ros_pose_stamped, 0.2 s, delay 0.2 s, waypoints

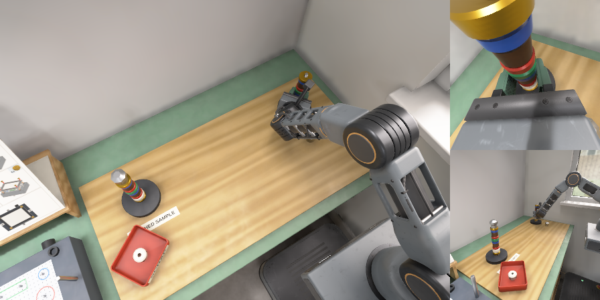R 645 -126 902, 54 -75 -38, -81 -59 0, 37. Base. Camera 264 374 1717, 37 -20 -91, -50 -86 -1
pose: {position: {x: 0.6454, y: -0.1263, z: 0.9015}, orientation: {x: 0.739, y: -0.379, z: 0.497, w: 0.252}}
gripper: {position: 0.0367}
base: {forward: 0.0000, left: 0.0000, turn_left: 0.000}

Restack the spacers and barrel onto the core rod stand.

pose: {position: {x: 0.6454, y: -0.1263, z: 0.8984}, orientation: {x: 0.739, y: -0.378, z: 0.497, w: 0.253}}
gripper: {position: 0.0617}
base: {forward: 0.0008, left: 0.0000, turn_left: 0.000}
